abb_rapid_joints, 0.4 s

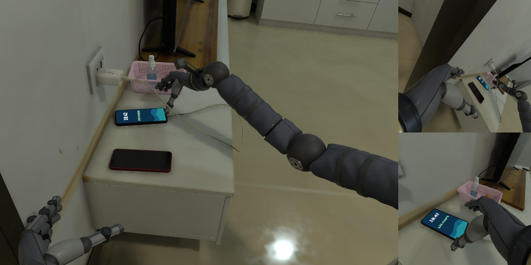R joints 66 6 -19 48 19 -57 43, 832 -151 442, 32 44 -84, 91 -40 14, 96, tips 15 -12 123, 21 106 124, 4 106 125, -13 107 122, -28 104 102. L joints 17 23 32 134 65 -87 70, 475 270 562, 40 -88 -25, -90 -43 5, 96, tips 15 12 123, 21 -106 124, 4 -106 125, -13 -107 122, -28 -104 102. Torso joints 101. Camera 156 360 983, 55 -56 -62, -66 -74 9
T_ROB_R: MoveAbsJ [66.3,5.9,-18.7,48.0,18.5,-57.4,43.2], vmax, fine, tool0;
T_ROB_R: g_MoveTo 96.0;
T_ROB_R: Set_thumb [14.9,-12.0,123.1];
T_ROB_R: Set_index [21.1,105.7,124.2];
T_ROB_R: Set_middle [4.0,106.4,125.3];
T_ROB_R: Set_ring [-12.5,106.7,121.6];
T_ROB_R: Set_little [-28.1,104.4,102.2];
T_ROB_L: MoveAbsJ [17.1,23.0,31.5,133.7,65.1,-86.8,70.1], vmax, fine, tool0;
T_ROB_L: g_MoveTo 96.0;
T_ROB_L: Set_thumb [15.0,12.0,123.1];
T_ROB_L: Set_index [21.1,-105.6,124.2];
T_ROB_L: Set_middle [4.0,-106.2,125.3];
T_ROB_L: Set_ring [-12.6,-106.9,121.5];
T_ROB_L: Set_little [-28.1,-104.4,102.2];
Set_torso [101.4];

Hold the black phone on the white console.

T_ROB_R: MoveAbsJ [66.9,5.9,-18.4,48.2,18.4,-58.2,43.2], vmax, fine, tool0;
T_ROB_R: Set_index [21.1,105.6,124.2];
T_ROB_R: Set_middle [3.9,106.3,125.3];
T_ROB_R: Set_ring [-12.6,106.7,121.6];
T_ROB_R: Set_little [-28.2,104.3,102.2];
T_ROB_L: MoveAbsJ [18.4,23.7,31.4,133.9,65.2,-87.6,71.4], vmax, fine, tool0;
Set_torso [86.9];
